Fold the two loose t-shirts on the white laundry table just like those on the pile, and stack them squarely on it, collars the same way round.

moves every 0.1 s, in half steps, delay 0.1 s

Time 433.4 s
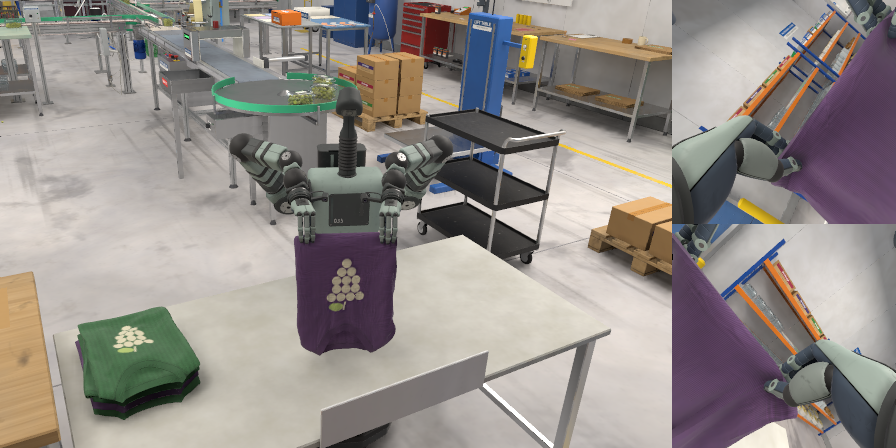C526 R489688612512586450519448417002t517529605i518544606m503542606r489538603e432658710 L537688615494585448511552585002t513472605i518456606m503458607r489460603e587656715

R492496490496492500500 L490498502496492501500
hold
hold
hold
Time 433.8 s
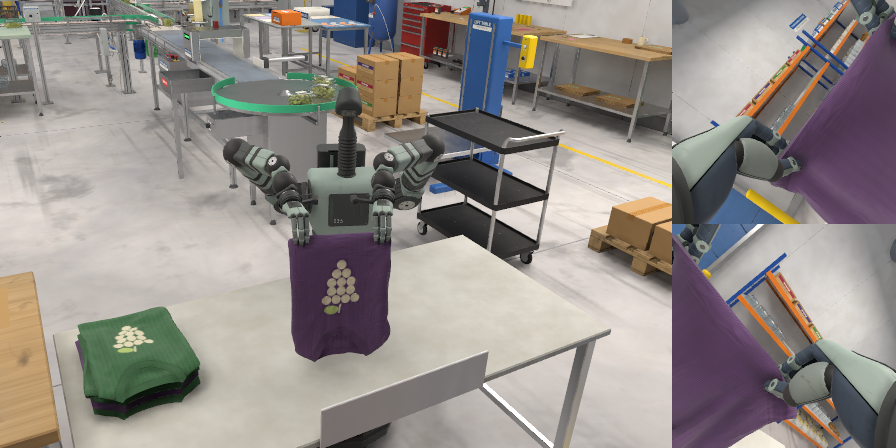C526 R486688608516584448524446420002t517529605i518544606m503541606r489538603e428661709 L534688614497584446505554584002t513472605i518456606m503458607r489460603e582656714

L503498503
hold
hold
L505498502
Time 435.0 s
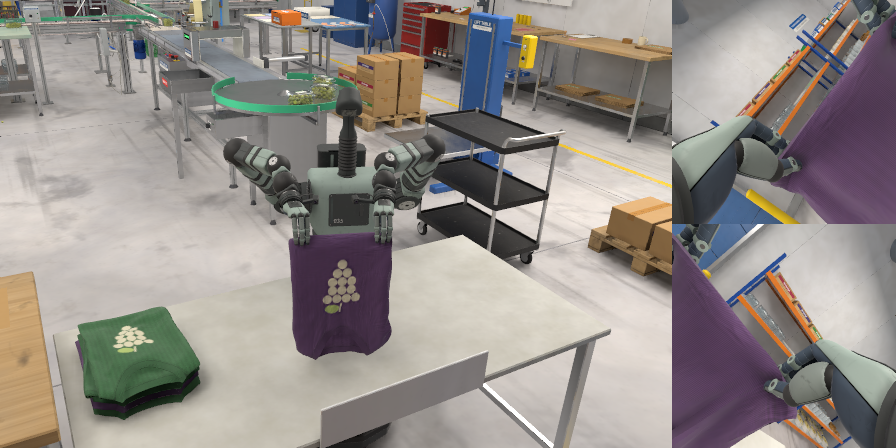C526 R486688608516584448524446420002t517529605i518544606m503541606r489538603e428661709 L534688614497584446505554584002t513472605i518456606m503458607r489460603e582656714

hold
hold
hold
hold
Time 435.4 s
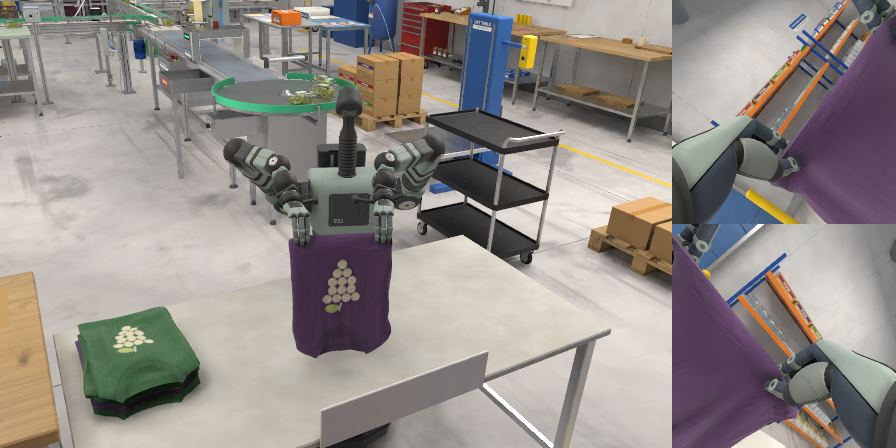C526 R486688608516584448524446420002t517529605i518544606m503541606r489538603e428661709 L534688614497584446505554584002t513472605i518456606m503458607r489460603e583656714

hold
hold
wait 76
R501496504 L501496504
R501488504e500492496 L501488504e500494496
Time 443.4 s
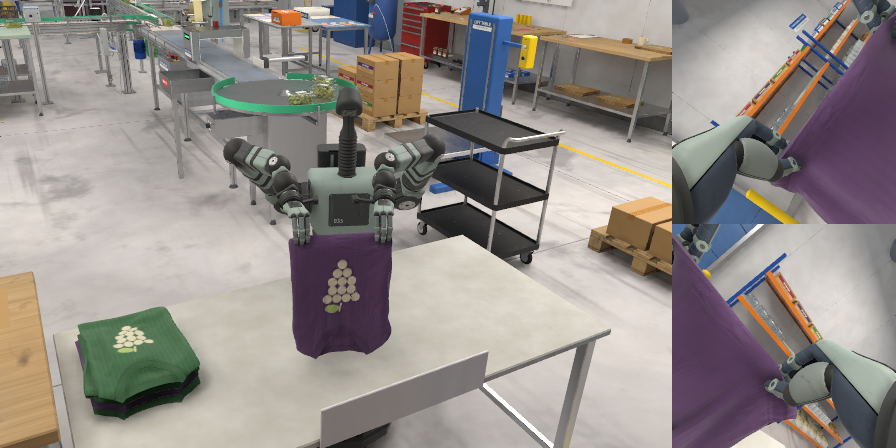C526 R486688608516584448524446420002t517529605i518544606m503541606r489538603e428661709 L534688614497584446505554584002t513472605i518456606m503458607r489460603e583656714

R501472504e500476496 L501472504e500478496
R501458504e501462497 L503458503e500464496
R502446506e504454499 L504446505e497458499
R501444504e504456499 L502444506e497458499
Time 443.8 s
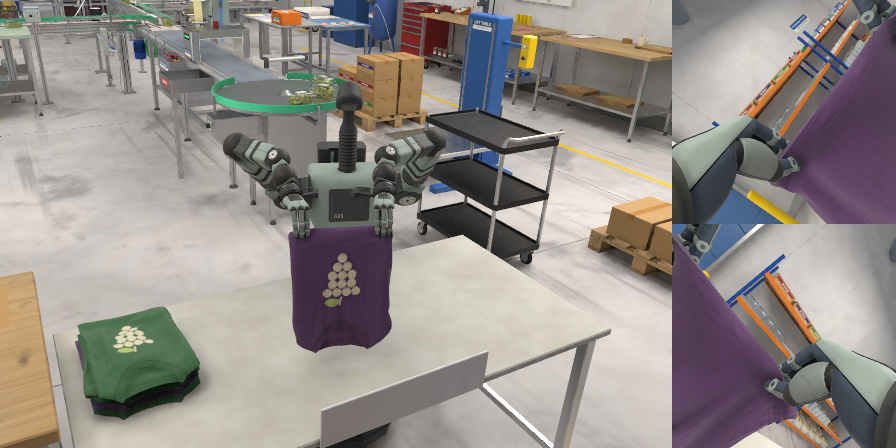C526 R486681608516584448524446420002t517529605i518544606m503541606r489538603e428656709 L534682614497584446505554584002t513472605i518456606m503458607r489460603e583651714

R501450504e503458497 L501452504e497460497
R501458502e501460497 L501460502e499462496
R501460502e501460497 L503460501e499462496
R501458504e501460497 L503458503e499462496
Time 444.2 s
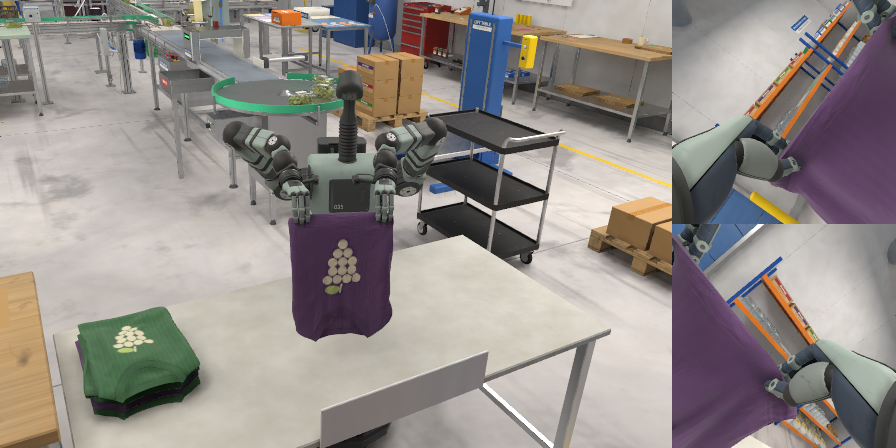C526 R486671608516584448524446420002t517529605i518544606m503541606r489538603e428647709 L534672614497584446505554584002t513472605i518456606m503458607r489460603e582642714

R501458504e501460497 L504458505e499462498
R501460504e500462496 L502460506e500462496
R501470504e497464493 L501470504e502464493
hold
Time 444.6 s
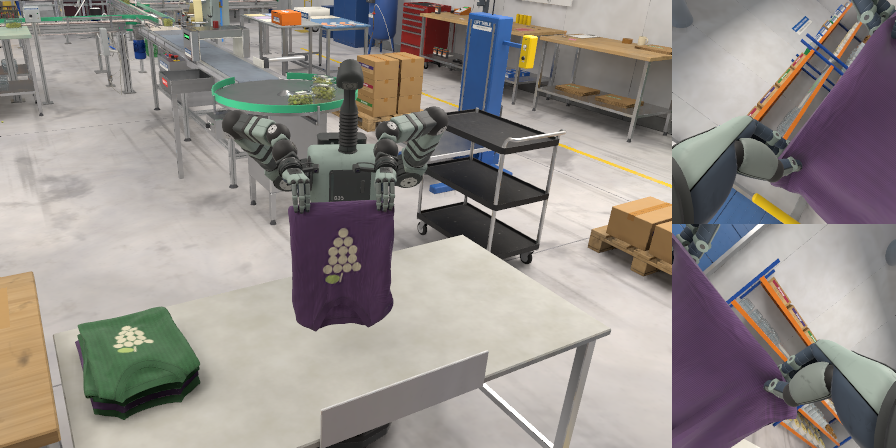C526 R486663609516584448524446420002t517529605i518544606m503541606r489538603e428638709 L534663614497584446505554584002t513472605i518456606m503458607r489460603e582633714

hold
hold
L503496503
hold
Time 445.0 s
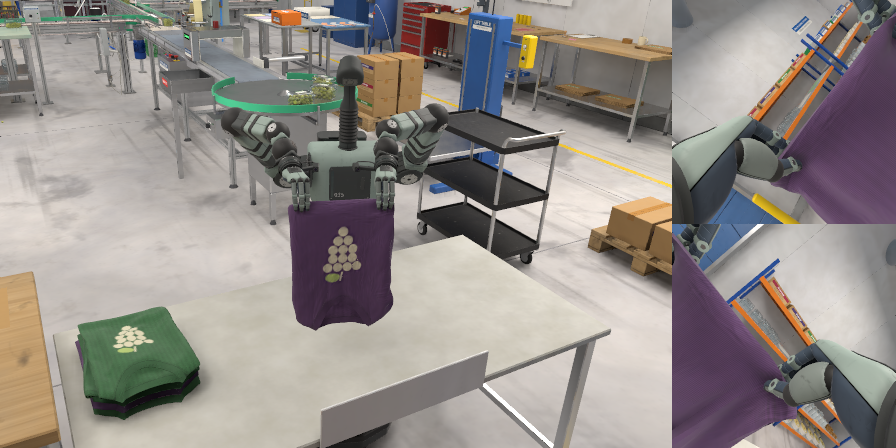C526 R486663608516584448524446420002t517529605i518544606m503541606r489538603e428636709 L534663614497584446505554584002t513472605i518456606m503458607r489460603e583631714

hold
hold
hold
hold
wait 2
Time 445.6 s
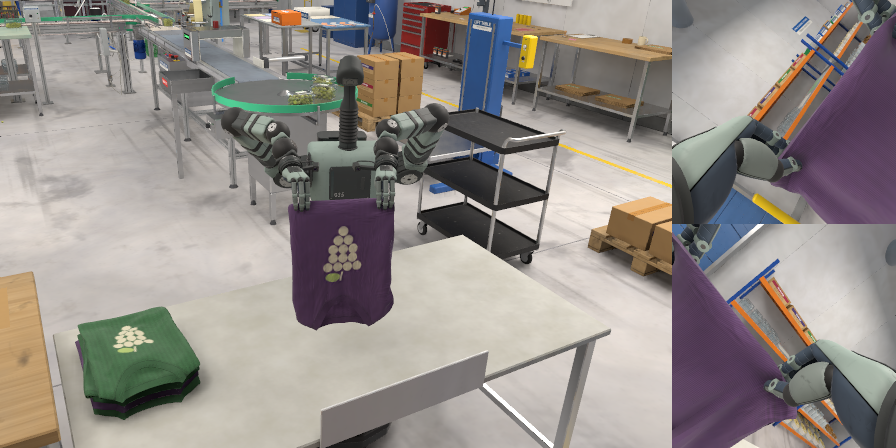C526 R486663608516584448524446420002t517529605i518544606m503541606r489538603e428636709 L534663614497584446505554584002t513472605i518456606m503458607r489460603e583631714

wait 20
B500499500
B500495501
B500490503
B500485505
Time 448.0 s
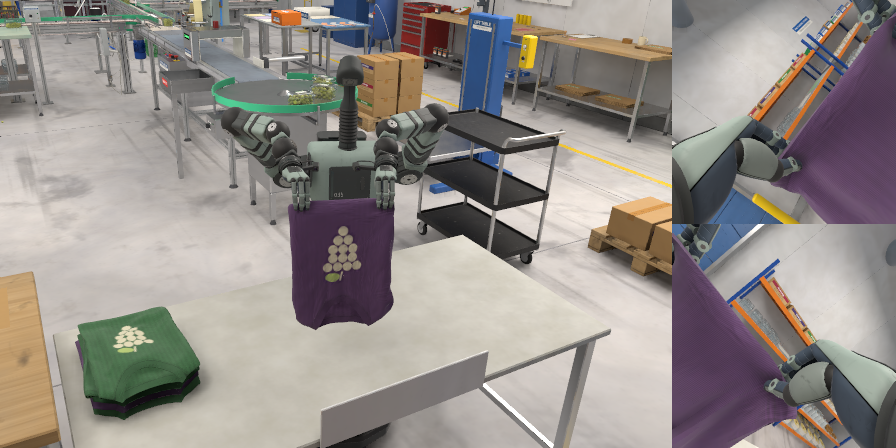C526 R486663608515584448525446420002t517529605i518544606m503541606r489538603e427636709 L534663614497584446505554584002t513472605i518456606m503458607r489460603e582631714

B500480506
B500475507
B500470509
B500465511
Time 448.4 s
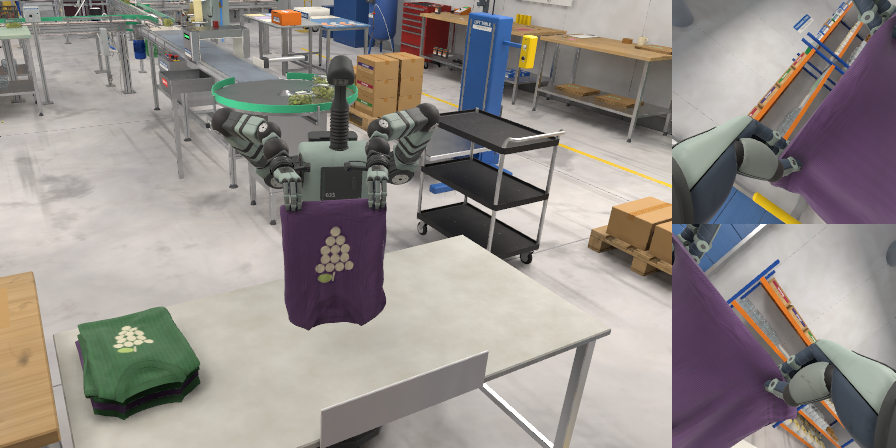C526 R480663607517584448526446420001t517529605i518544606m503541606r489538603e420636706 L528663613498584446503554584002t513472605i518456606m503458607r489460603e575631714

B499461512
B499457513
B500453514
B500450515
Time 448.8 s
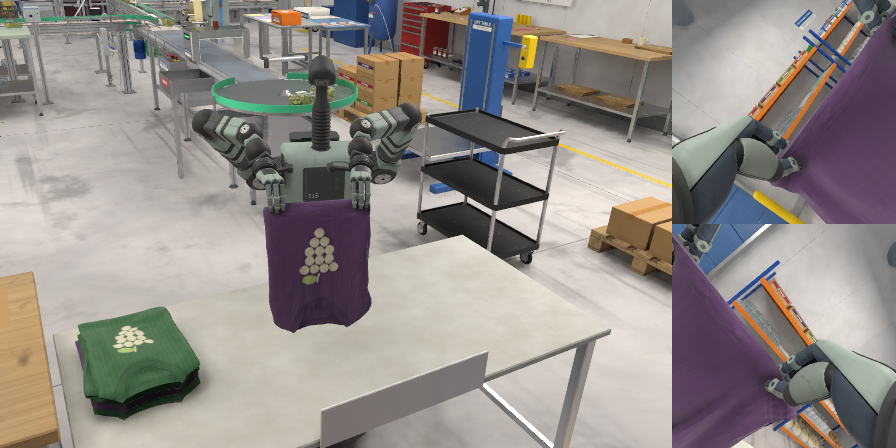C526 R469663604518584449529446421001t517529605i518544606m503541606r489538603e406636701 L517663612500584446500554584002t513472605i518456606m503458607r489460603e561631714

B500447516
B500443517
B500440518
B500438518
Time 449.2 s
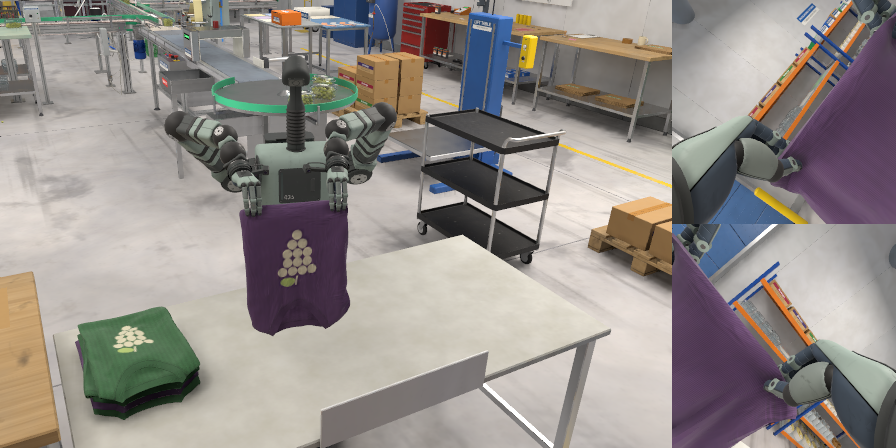C526 R454663598521584450533446423001t517529605i518544606m503541606r489538603e388636693 L501663609502584446496554584002t513472605i518456606m503458607r489460603e541631713

B500436518
B500434519
B500433520
B501432521
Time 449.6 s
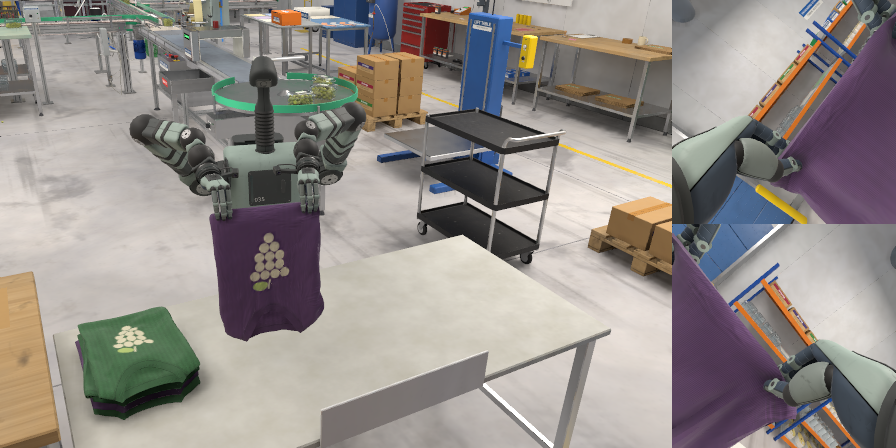C526 R436663592524584451537446425001t518529605i518544606m503541606r489538603e365636683 L483663605505584446491554583002t512472605i518456606m503458607r489460603e517631711

B501432521
B500432520
B500432520
B500433520
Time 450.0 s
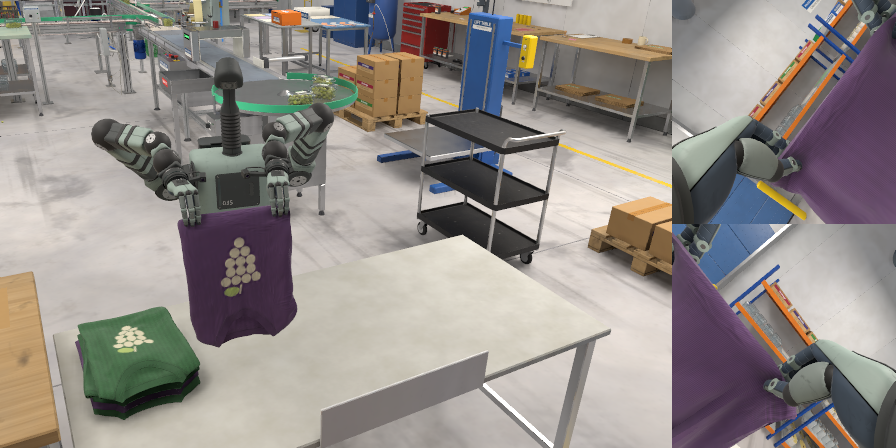C526 R418663583527584453541446427001t518529605i518544606m503541606r489538602e342636670 L464663599509584446486554583002t512472605i518456606m503458607r489460603e492631708

B500434520
B500436519
B501438519
B501439518
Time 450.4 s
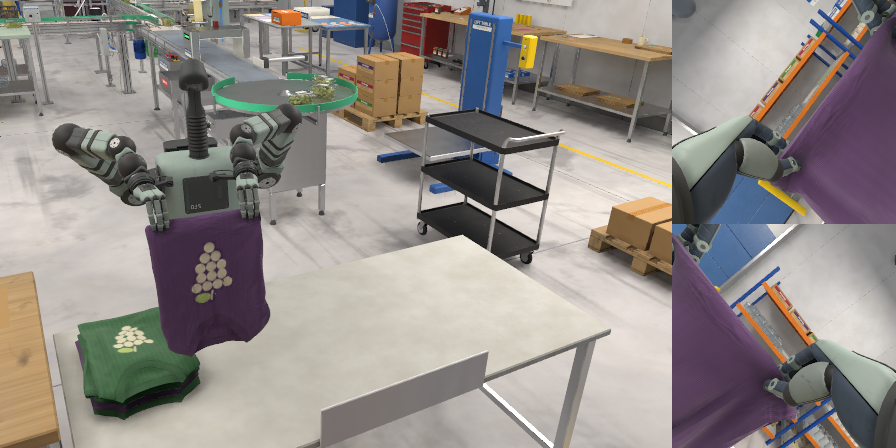C526 R401663574529584454545446429001t518529605i518544606m503541606r489538602e320636656 L446663593512584447482554582002t512472605i518456606m503458607r489460603e468631703

B500442517
B500445516
B500449516
B500453514
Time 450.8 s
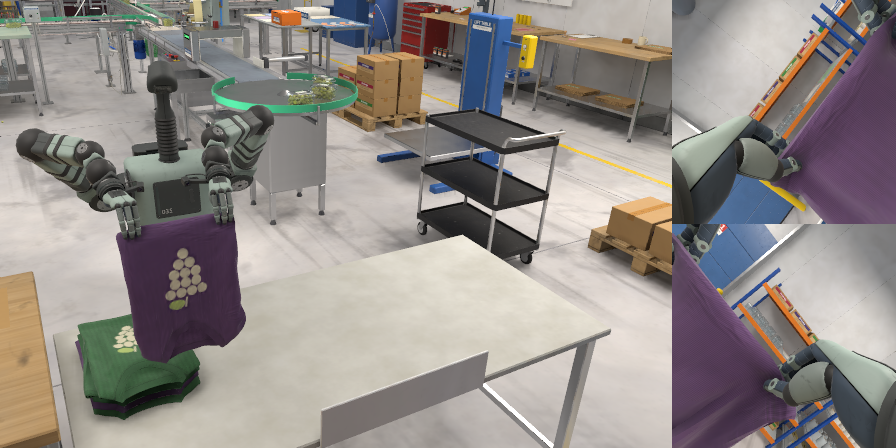C526 R387663565532584456549446432001t518529605i518544606m503541606r489538602e302636643 L431663586515584448477554581002t513472605i518456606m503458607r489460603e447631697

B499457513
B500461512
B500465511
B500470509
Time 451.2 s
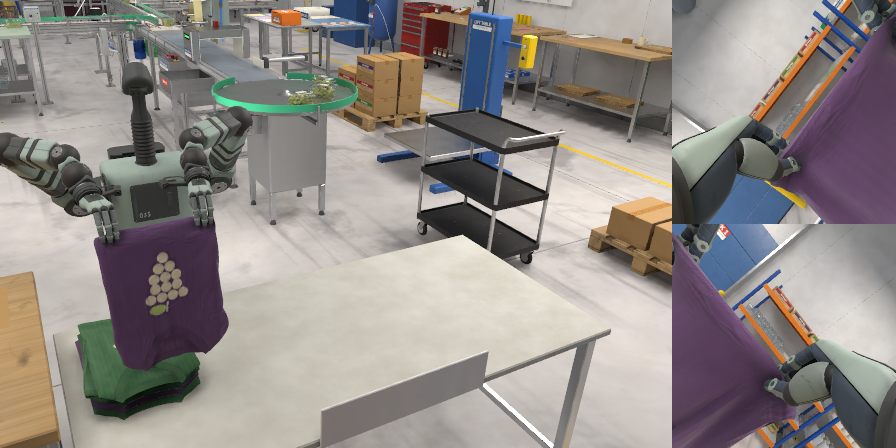C526 R378663559533584457552446434001t518529605i518544606m503541606r489538602e289636633 L421663581517584448474554580002t513472605i518456606m503458607r489460603e432631692

B499474507
B500479506
B500484505
B500490503
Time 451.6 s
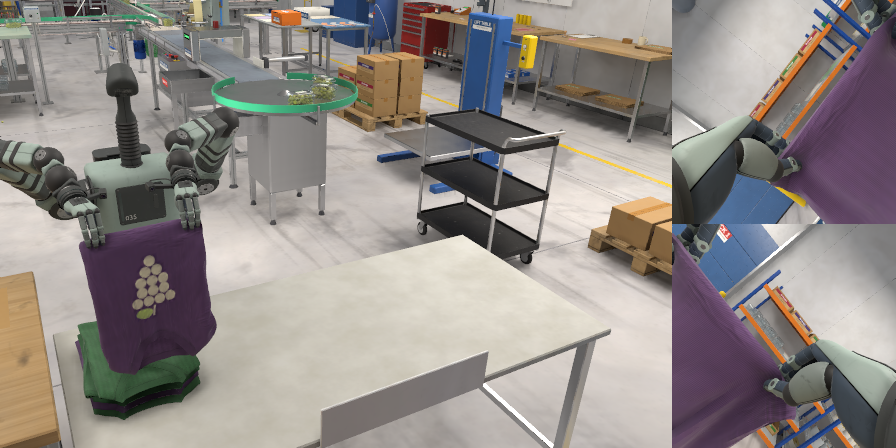C526 R371663554534584458553446435001t518529605i518544606m503541606r489538602e281636626 L414663578518584449473554579002t513472605i518456606m503458607r489460603e422631689

B500495501
hold
hold
hold
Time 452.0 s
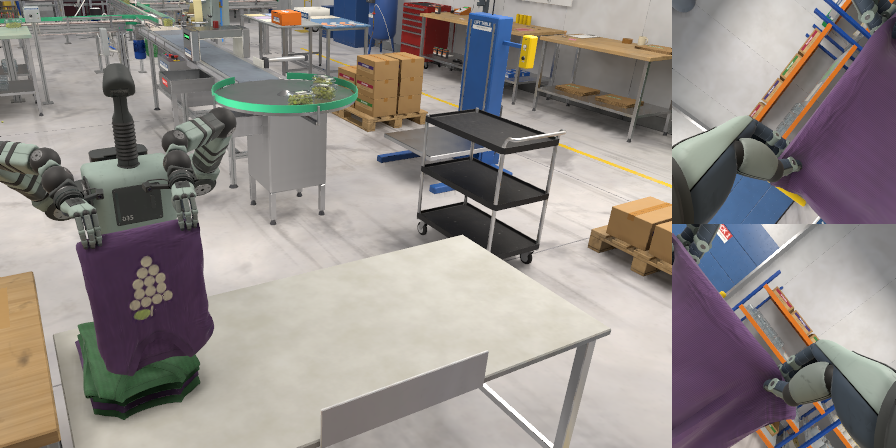C526 R371663554534584458553446435001t518529605i518544606m503541606r489538602e279636624 L414663577518584449472554579002t513472605i518456606m503458607r489460603e420631688

hold
hold
R499498503
R501498504
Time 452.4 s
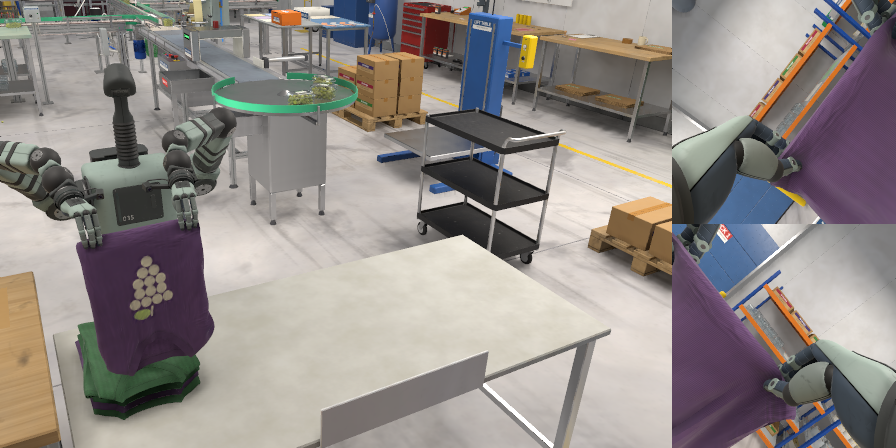C526 R371663554534584458553446435001t518529605i518544606m503541606r489538602e278636624 L413663577518584449472554579002t513472605i518456606m503458607r489460603e420631688

hold
hold
hold
hold
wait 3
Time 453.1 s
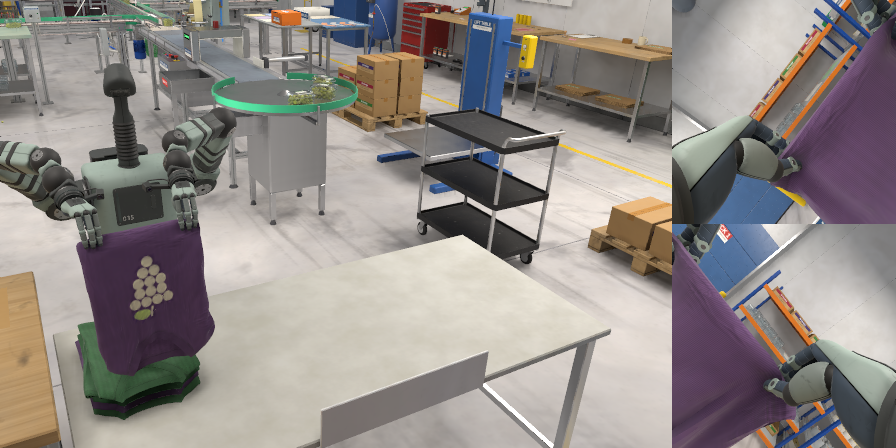C526 R371663554534584458553446435001t518529605i518544606m503541606r489538602e279636624 L413663577518584449472554579002t513472605i518456606m503458607r489460603e420631688

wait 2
R502498493 L502498495
R502500482497500499500 L504500483497500499500
R505504468497500497500 L507504467495500498500
R508508459494500496500 L507508457493500498500
R507512455494502496500 L508512454493500498500
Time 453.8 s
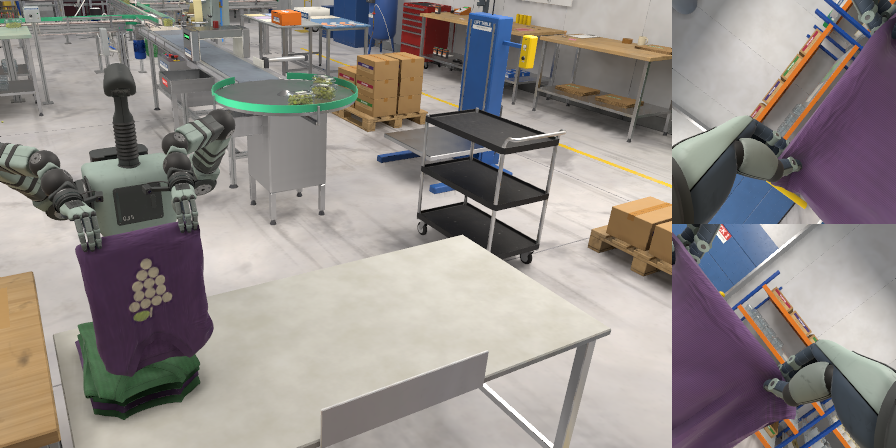C526 R372663550535583457553444436001t518529605i518544606m503541606r489538602e280637622 L414663573518583447473556578002t513472605i518456606m503458607r489460603e419632685

R507516455494502496500 L509516456492502496500
R507518461493500494500 L511518462492502496500
R508522465493500494500 L510522464493500498500
R507528467494502496500 L511526468493500498500
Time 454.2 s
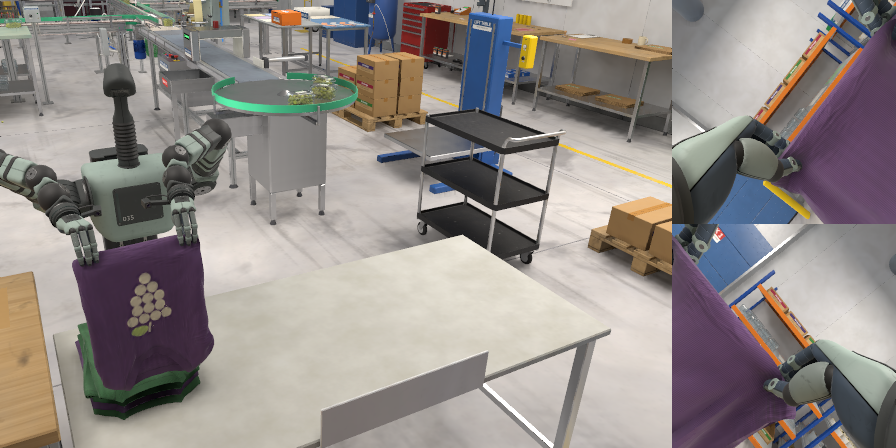C526 R373667539538580453550440438001t518529605i518544606m503541606r489538602e283641618 L416667563519580443475560576002t513472605i518456606m503458607r489460603e417637678

R508532471495502498500 L510534471495502498500
R508538476497502497500 L510538475496502500500
R507540480497500497500 L509540478496502500500
R504542483497500497500 L508542482496502500500
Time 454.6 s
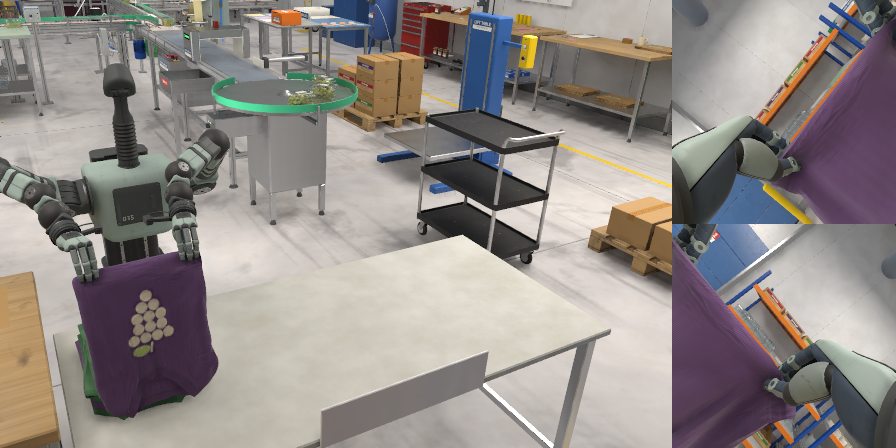C526 R375674532539578451548437439001t518529605i518544606m503541606r489538602e286645614 L418674555520578440476563574002t513472605i518456606m503458607r489460603e417643672

R503544486497502497500 L505544485496500500500
R503544490 L505546490496500500500
R504546494497500499500 L504548494
R503546497497500499500 L503548497497502499500
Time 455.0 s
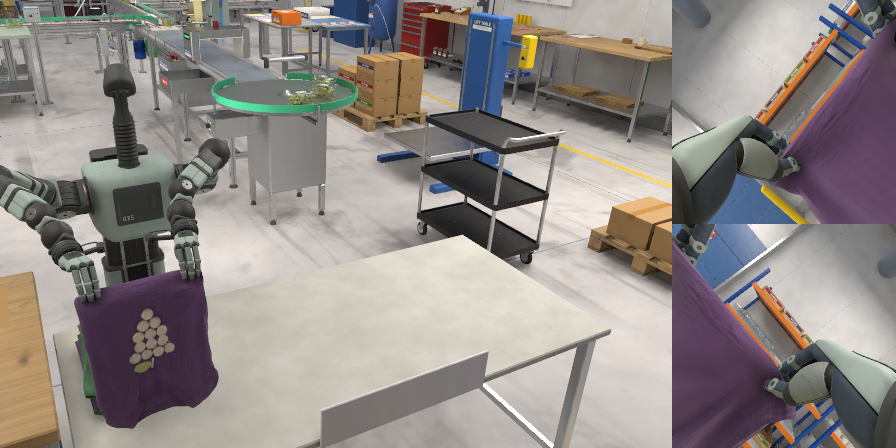C526 R376684528540576449546435440001t518529605i518544606m503541606r489538602e288650610 L419684551520576438476565572002t513472605i518456606m503458607r489460603e417649668

R501548497497500499500e506532481 L501548497
R501548497497500499500 L502550499497500499500
R499548498 L503548501
R500538500497500499500 L501538502
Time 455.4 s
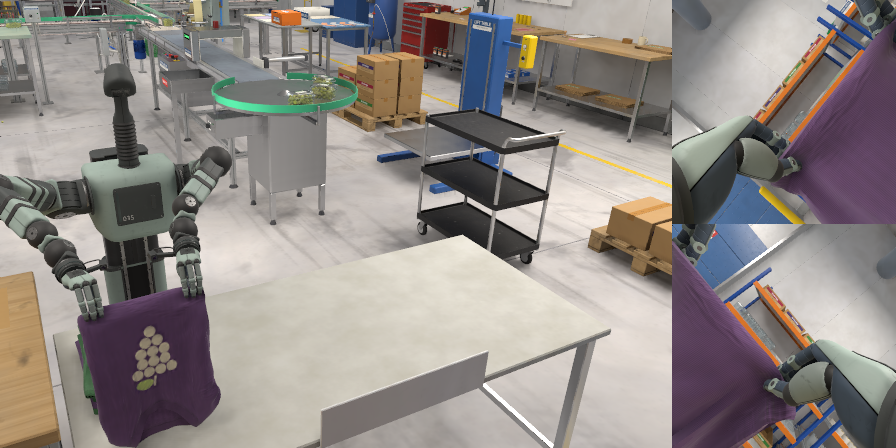C526 R376694527541575448546434441001t518529605i518544606m503541606r489538602e288655607 L419694549520575437477566572002t513472605i518456606m503458607r489460603e418654665

R501526504 L501526504498500501500
R500512504 L502512506e507516497
hold
R500496504
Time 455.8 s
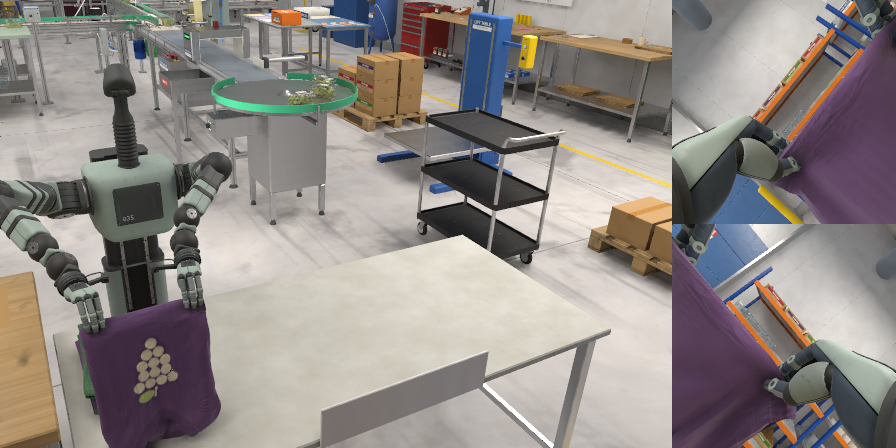C526 R376701526541574447546433441001t518529605i518544606m503541606r489538602e289658605 L419701549520574436477567571002t513472605i518456606m503458607r489460603e419657663

hold
hold
hold
hold
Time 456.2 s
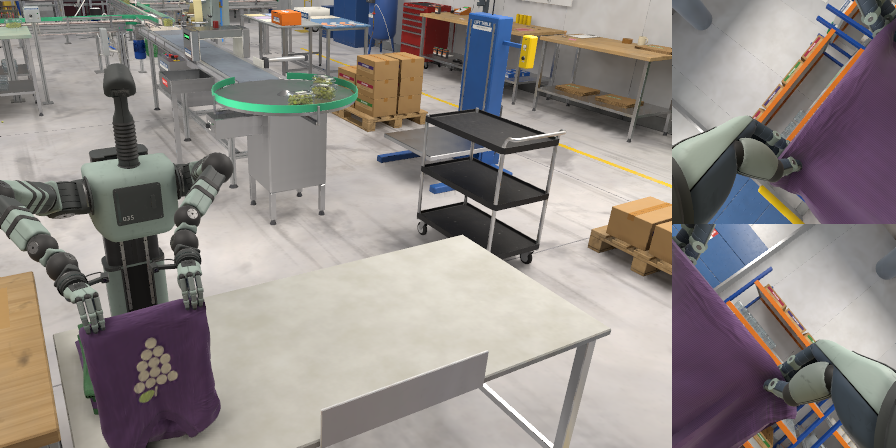C526 R376701526541574447546433441001t518529605i518544606m503541606r489538602e289658605 L419701549520574436477567571002t513472605i518456606m503458607r489460603e420657663

hold
hold
hold
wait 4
B496500500
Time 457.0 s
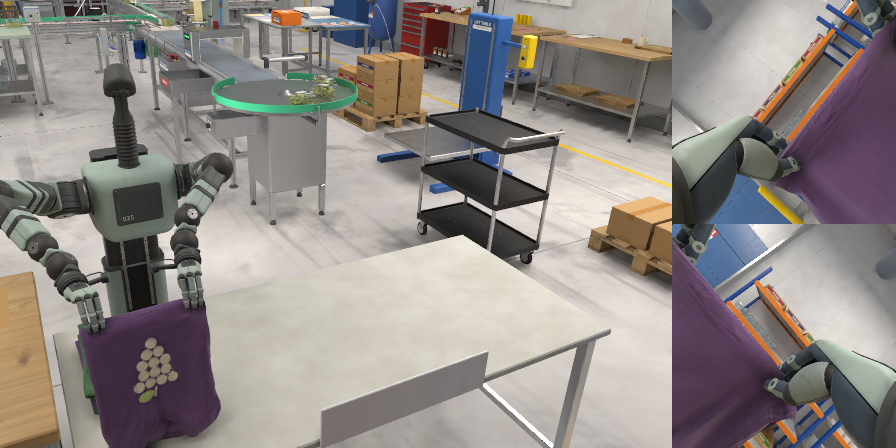C526 R376701526541574447546433441001t518529605i518544606m503541606r489538602e289658605 L419701549520574436477567571002t513472605i518456606m503458607r489460603e420657663

B484500500
B467501500
B454501500
B447501500
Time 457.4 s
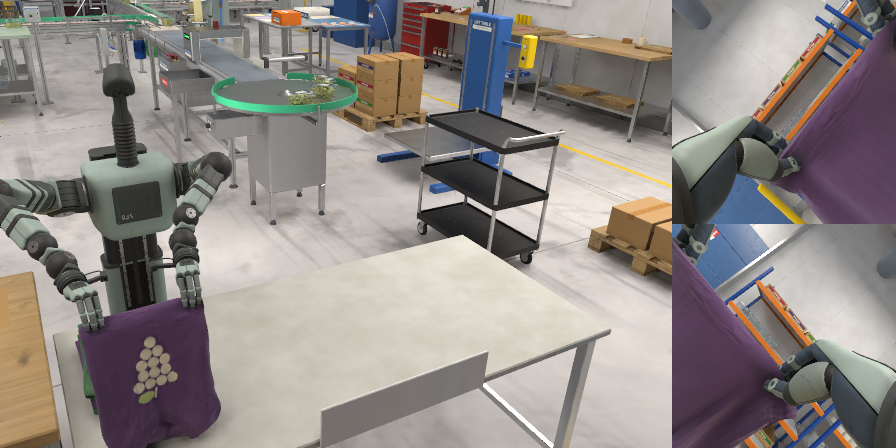C526 R373702533541575448546434441001t518529605i518544606m503541606r489538602e285658611 L416702555520575437477566571002t513472605i518456606m503458607r489460603e417657669

B448500501
B456500501
B472500500
B489501500
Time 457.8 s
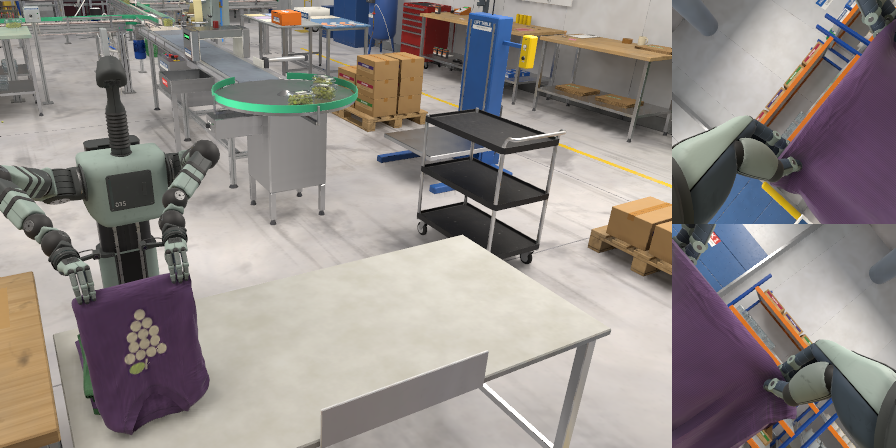C526 R362699554541574447546433442001t518529605i518544606m503541606r489538602e276658629 L405699577521574436477567570002t513472605i518456606m503458607r489460603e407657688

hold
hold
hold
hold
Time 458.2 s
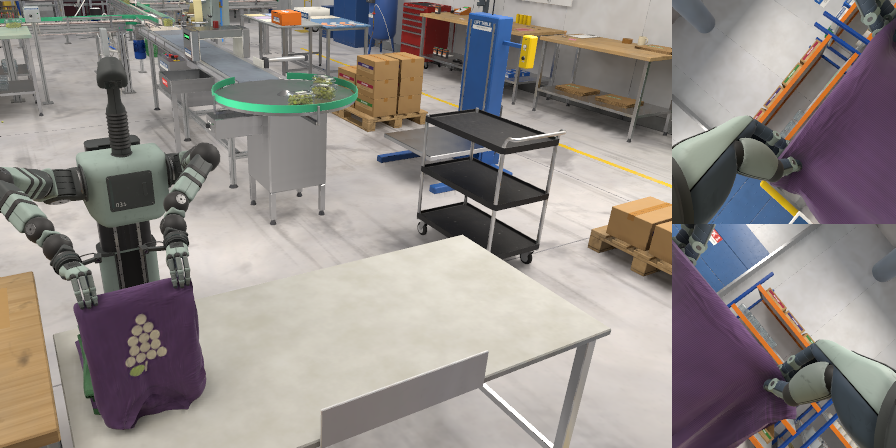C526 R364702552541575448546434441001t518529605i518544606m503541606r489538602e275659631 L407702574520575437477566571002t513472605i518456606m503458607r489460603e405658690

hold
hold
hold
hold
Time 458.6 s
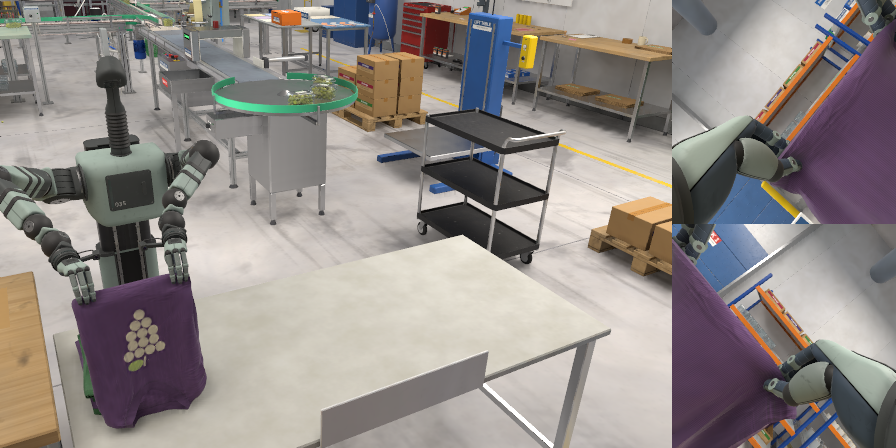C526 R362700554541574447546433442001t518529605i518544606m503541606r489538602e274658632 L405700576520574436477567571002t513472605i518456606m503458607r489460603e405657690

hold
hold
hold
hold
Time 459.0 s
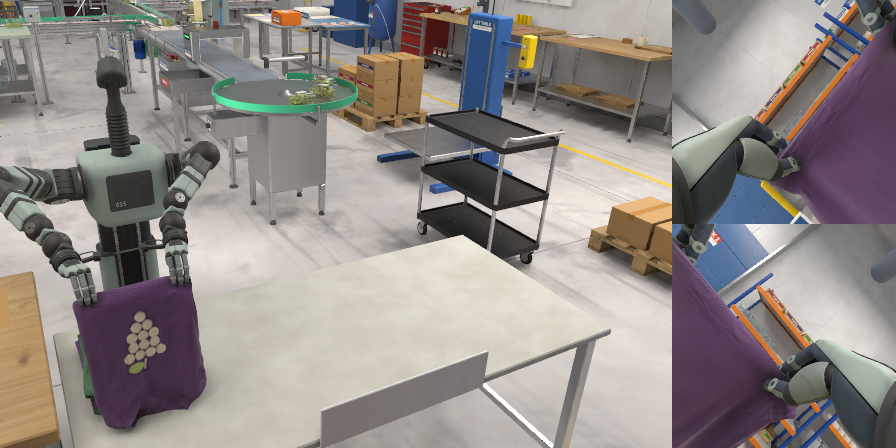C526 R362701553541574447546433441001t518529605i518544606m503541606r489538602e275658632 L405701576520574436477567571002t513472605i518456606m503458607r489460603e405657690

hold
hold
hold
hold
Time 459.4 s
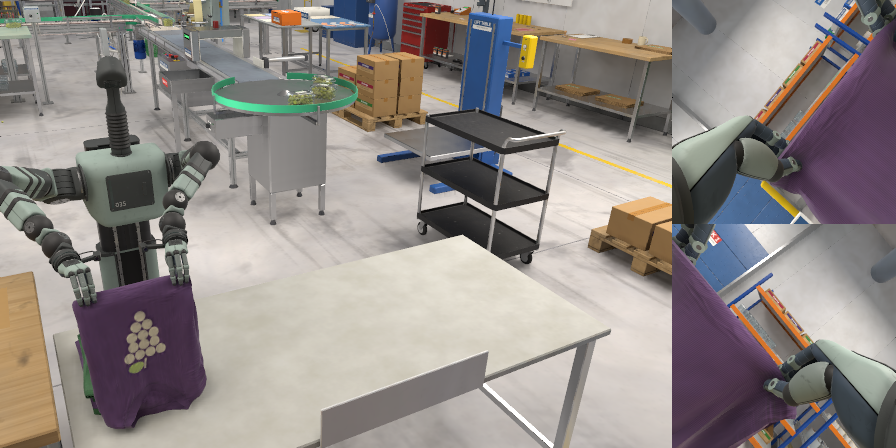C526 R362701553541574447546433441001t518529605i518544606m503541606r489538602e275658632 L406701576520575436477567571002t513472605i518456606m503458607r489460603e405657690

hold
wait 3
R497504510 L498504511
R492510518 L493510520
R487514528 L489516528
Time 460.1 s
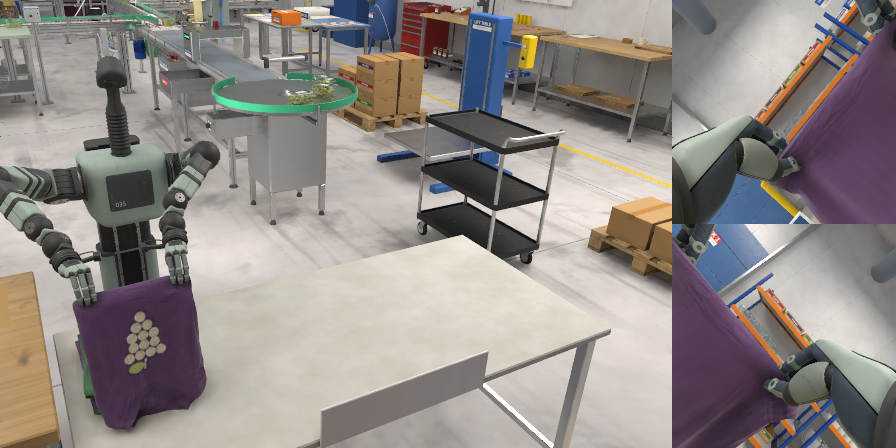C526 R362702554541574447546433441001t518529605i518544606m503541606r489538602e274658632 L405702577520575436477567571002t513472605i518456606m503458607r489460603e406657690

R485518533 L485520533
R484524536 L484524536
R484526536 L484524536
R483526534 L485524533
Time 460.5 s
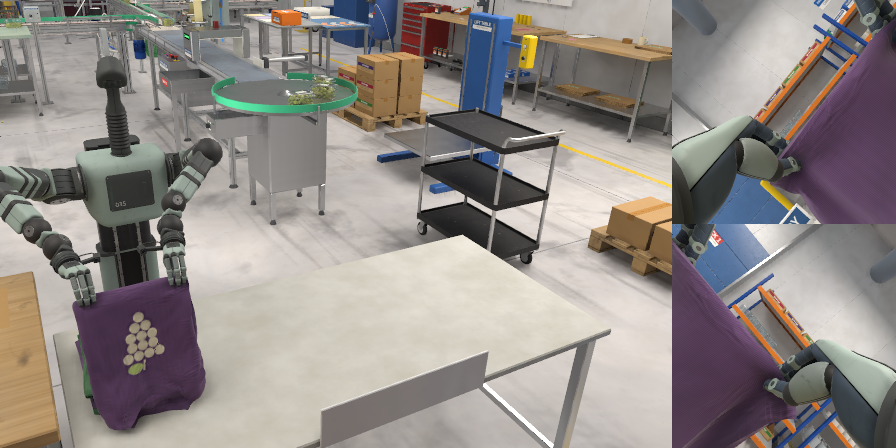C526 R359706560541574447546433441001t518529605i518544606m503541606r489538602e270659632 L402706583520574436477567571002t513472605i518456606m503458607r489460603e407656692

R483524534 L485526533
R483524534 L484526536
R483524534 L484526536
R483526534 L484524536
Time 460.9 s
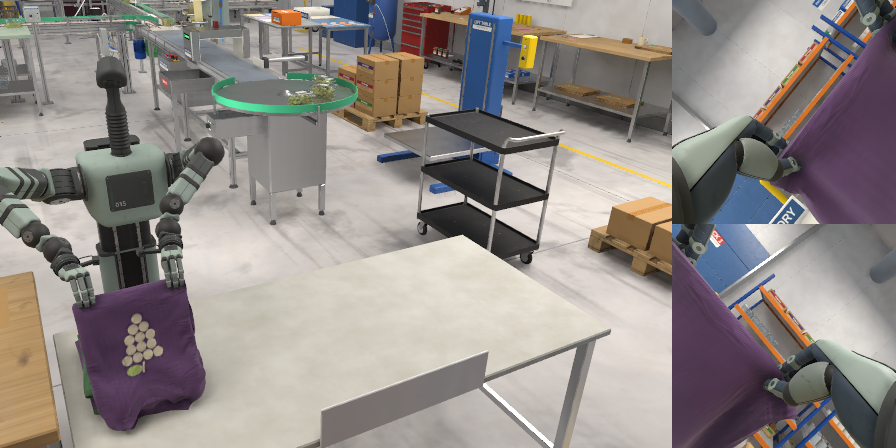C526 R355712567541574447546433441001t518529605i518544606m503541606r489538602e265660633 L398712590520574436477567571002t513472605i518456606m503458607r489460603e409655693

R485526533 L485526533
R485526533 L485526533
R485526533 L485528533
R483528534 L483528534
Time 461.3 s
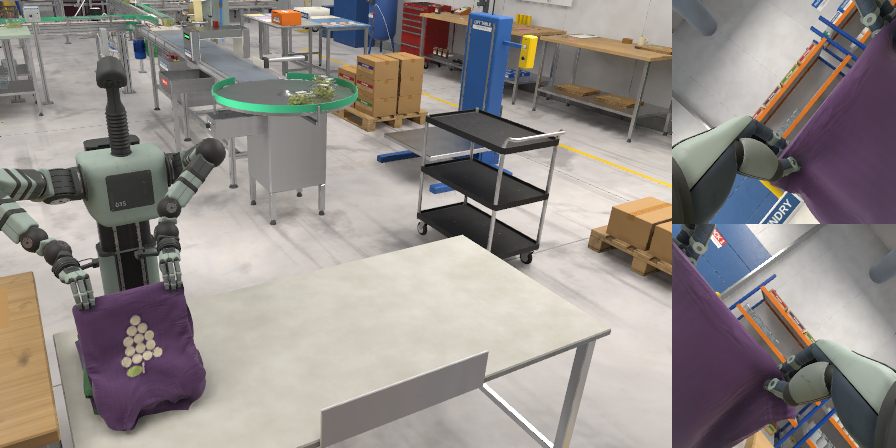C526 R351718573541574447546433441001t518529605i518544606m503541606r489538602e261662633 L395718596520574436477567571002t513472605i518456606m503458607r489460603e410656693

R483526534 L483528534
R485528533e486524497 L485528533e509518495
R485528533 L485526533e509520495
R485528533 L485528533e509522495
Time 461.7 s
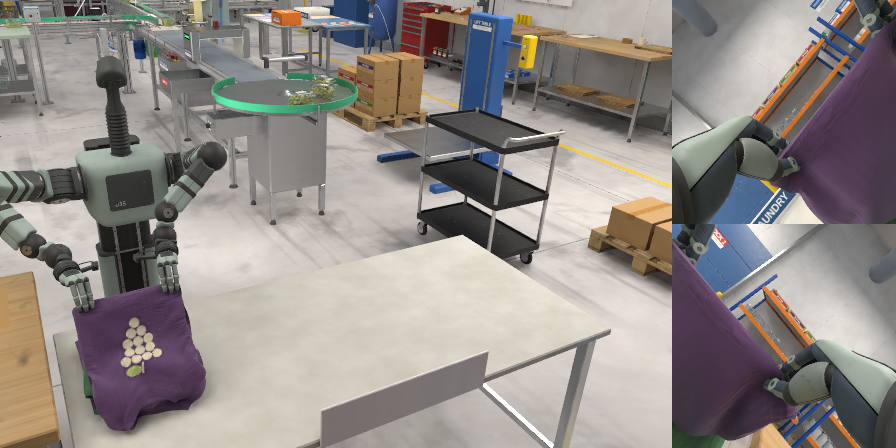C526 R348724580541574447546433441001t518529605i518544606m503541606r489538602e258665633 L391724603520574436477567571002t513472605i518456606m503458607r489460603e411659692

R485528533 L485528533
R487528533 L485528533
R484528532 L485528533
R484526532 L485528533
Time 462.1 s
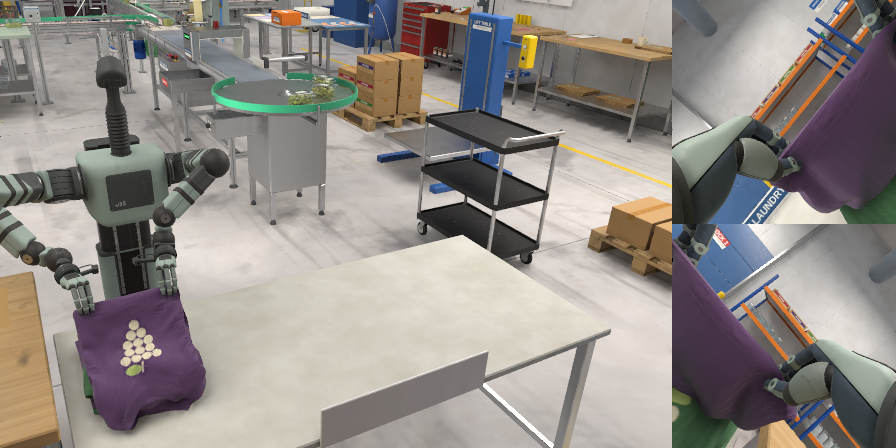C526 R345730586541575447546433441001t518529605i518544606m503541606r489538602e256670633 L388730609520574436477567571002t513472605i518456606m503458607r489460603e413664691

R485528533 L485530533
R487530533 L484528532
R486528531 L485528533
R486528531 L485528533
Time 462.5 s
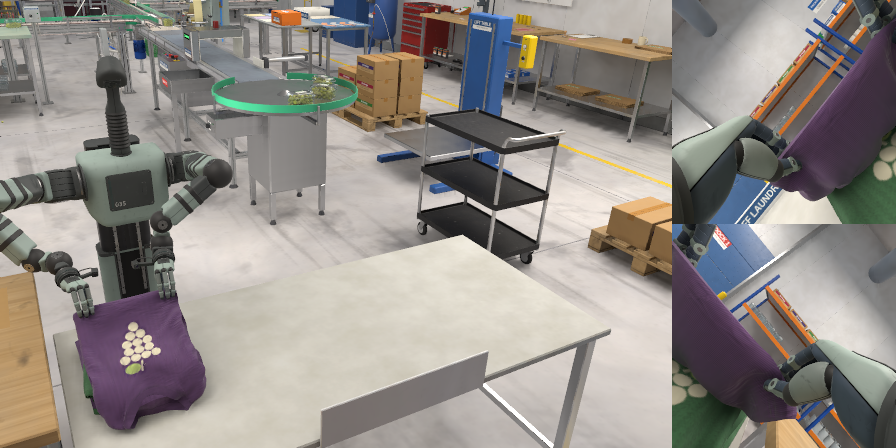C526 R341737592541575447546433441001t518529605i518544606m503541606r489538602e255675632 L384736615520574436477567571002t513472605i518456606m503458607r489460603e415672690

R485528533 L483530534
R485528533 L483530534
R485528533 L483528534
R485528533497500499500 L482528532
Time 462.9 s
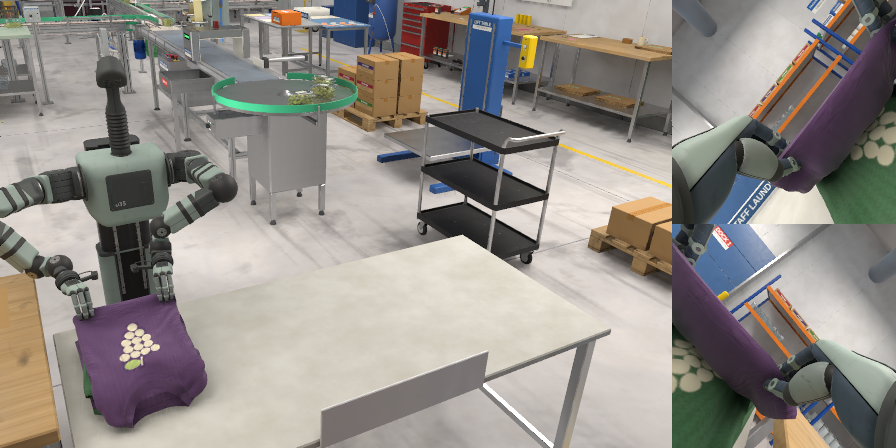C526 R338743599541575447546434441001t518529605i518544606m503541606r489538602e255682631 L381743621520574436477567571002t513472605i518456606m503458607r489460603e418684690

R484530532e499550503 L483528534
R484530532e488552507 L485528533e503534503
R486526531e483550511 L484528532500502500500e496524500
R488520526e488538509 L486522526e493518498
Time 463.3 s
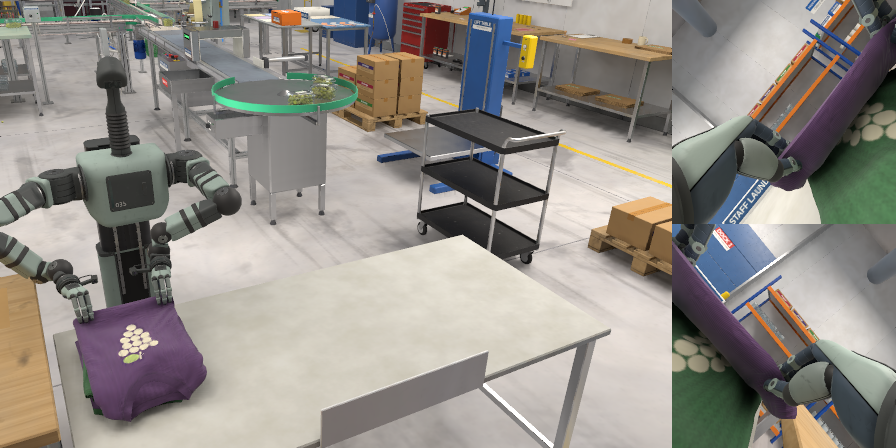C526 R335749605541574447546433441001t518529605i518544606m503541606r489538602e254693631 L378749627521574436477567571002t513472605i518456606m503458607r489460603e420695691

R491518521e492528507 L489518521e496520500
L496506512
hold
hold
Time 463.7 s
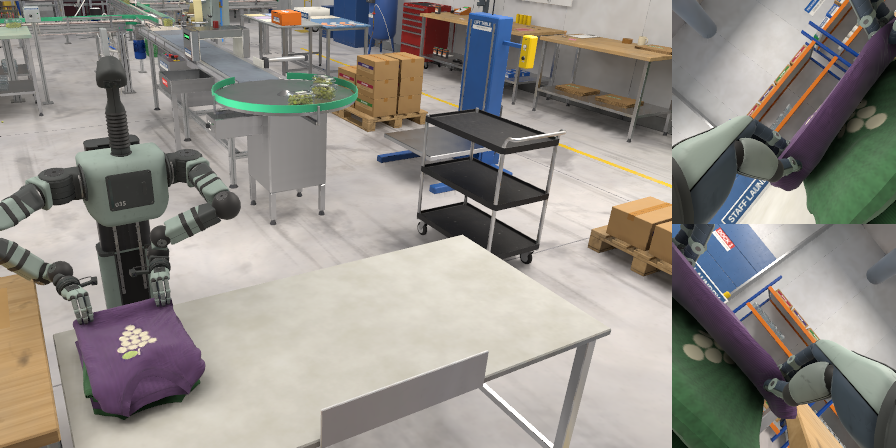C526 R333753608541574447545433441001t518529605i518544606m503541606r489538602e252699633 L376753631520574436477567571002t513472605i518456606m503458607r489460603e420699691

hold
hold
R500498504
hold
L500498504
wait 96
R498502507 L498500507
R495504510e491510505 L496504512
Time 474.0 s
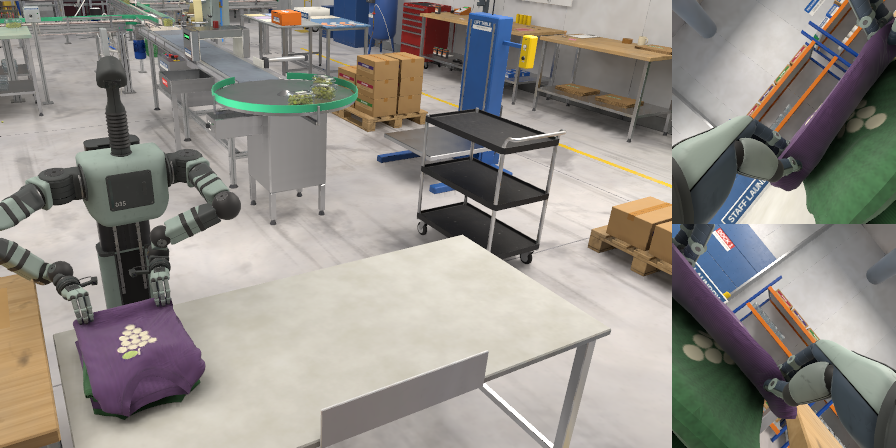C526 R333753608541574447545433441001t518529605i518544606m503541606r489538602e252699633 L376753631520575436477567571002t513472605i518456606m503458607r489460603e420699691

R495508515e490518508 L493508515
R492510518e489522511 L491510521
R490512519e490518508 L489510521
R491512521e490518508 L491512521
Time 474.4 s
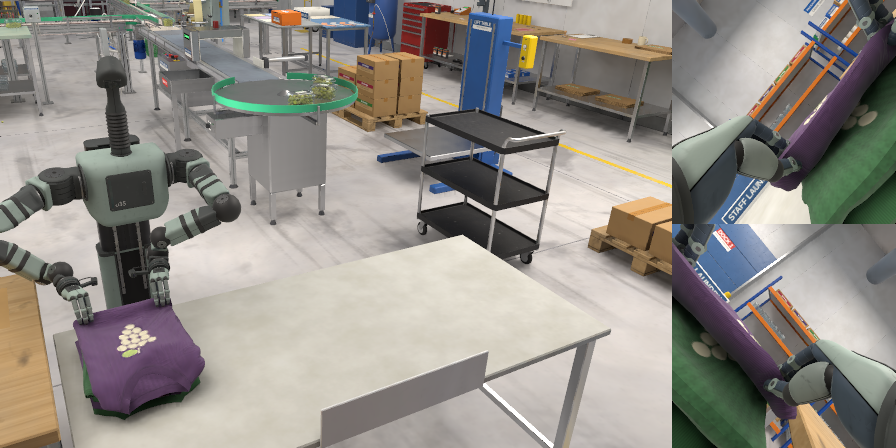C526 R332755610541574447545433441001t518529605i518544606m503541606r489538602e251703634 L375754633520575436477567571002t513472605i518456606m503458607r489460603e420702692

R491512521e490518508 L491512521
R490512519e490516508 L491512521
R491510516e490514508 L491508516
R494506513500498500500e493510509 L494506513
